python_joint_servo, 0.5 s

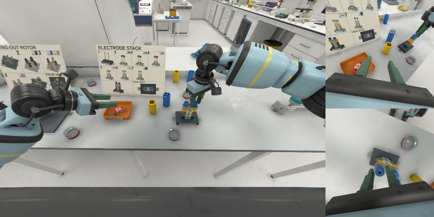R joints 116 32 -92 91 -87 90 -151, 533 -154 132, -1 0 -100, -51 86 1, 32. L joints 48 53 -16 128 -110 65 0, 496 218 181, 57 -59 -57, -72 -70 0, 48. Torso joints 440. Base. Head 0 49. Camera 173 0 499, 66 0 -75, 0 -100 0
right.servo_j([2.023, 0.556, -1.603, 1.588, -1.517, 1.571, -2.642])
right.gripper.move(0.032)
left.servo_j([0.846, 0.929, -0.272, 2.231, -1.917, 1.138, 0.001])
left.gripper.move(0.048)
torso.move(0.440)
base.move(0.000, 0.000, 0.000)
head.move(0.000, 0.849)

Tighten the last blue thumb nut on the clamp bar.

right.servo_j([2.023, 0.556, -1.603, 1.589, -1.518, 1.572, -2.650])
right.gripper.move(0.000)
